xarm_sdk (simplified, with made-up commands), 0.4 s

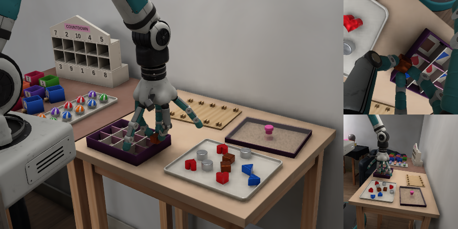R 452 -124 68, 0 -1 -100, 53 85 0, 20, tips 0 -18 147, 102 -33 137, 12 16 147, -10 13 146, -102 -33 138. Camera -480 -670 613, 80 43 -42, 46 -89 -4
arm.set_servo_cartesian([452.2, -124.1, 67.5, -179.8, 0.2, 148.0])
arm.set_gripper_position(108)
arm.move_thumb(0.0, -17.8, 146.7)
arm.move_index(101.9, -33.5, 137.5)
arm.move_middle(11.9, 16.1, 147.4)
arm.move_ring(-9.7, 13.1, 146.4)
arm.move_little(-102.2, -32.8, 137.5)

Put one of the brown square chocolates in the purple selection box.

arm.set_servo_cartesian([421.1, -80.7, 58.8, -180.1, 0.0, 150.2])
arm.set_gripper_position(28)
arm.move_thumb(0.0, -14.3, 144.9)
arm.move_index(102.0, -33.6, 137.3)
arm.move_middle(8.8, 11.3, 145.2)
arm.move_ring(-8.9, 11.5, 145.6)
arm.move_little(-102.3, -32.8, 137.4)
